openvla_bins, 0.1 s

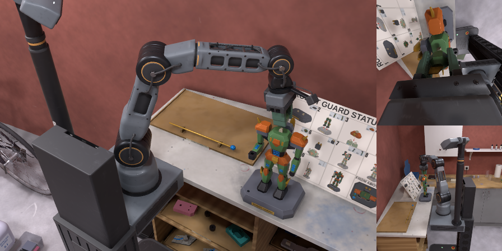R 282 -22 1202, 19 81 56, -55 55 -62, 33. Base. Camera 1121, -4 -77 -64

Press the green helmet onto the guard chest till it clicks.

128 129 130 128 128 128 60 128 128 128
